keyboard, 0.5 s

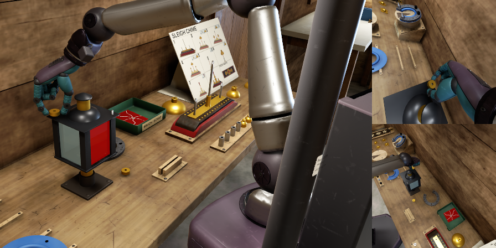R -288 433 856, 0 100 0, -98 0 -18, 16, tips 15 25 125, 17 66 125, 7 45 70, -10 42 61, -21 40 56. Camera 665, 4 46 89, 100 -8 0

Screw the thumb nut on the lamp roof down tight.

> x16 thumb -6 14 0 index 7 -13 -1
